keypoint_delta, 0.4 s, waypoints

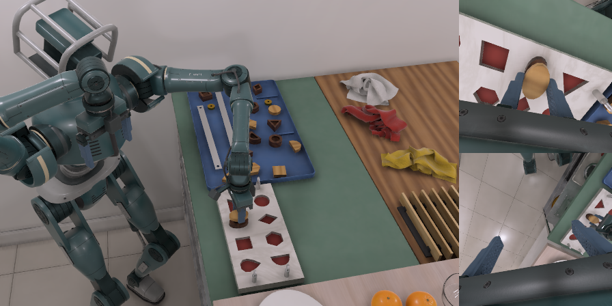R -283 797 874, 0 100 0, 61 0 79, 110. L 34 1165 986, 1 100 0, -31 0 95, 36. Base. Camera 1239, 0 68 73, 100 0 0

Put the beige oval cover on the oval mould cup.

R500500500 L503508500501500491495500509
